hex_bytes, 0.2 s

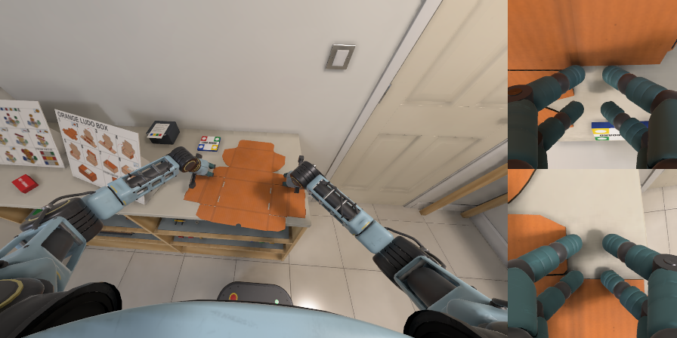R 177 623 416, 9 88 47, 98 0 -19, 16, tips 19 -16 131, 19 16 131, -19 15 131, -19 -16 131. L -220 623 480, 8 88 46, -98 0 18, 13, tips 18 16 131, 19 -14 130, -19 -16 131, -19 16 131. Base. Head 4 52. Camera 1447, 0 79 62, 100 0 0

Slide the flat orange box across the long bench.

77C8C97BB82A7FB7BADB18008008008008008008008008008008008008E47487887D97F97C0D828008008008007EE803800800800800800800800800800800800
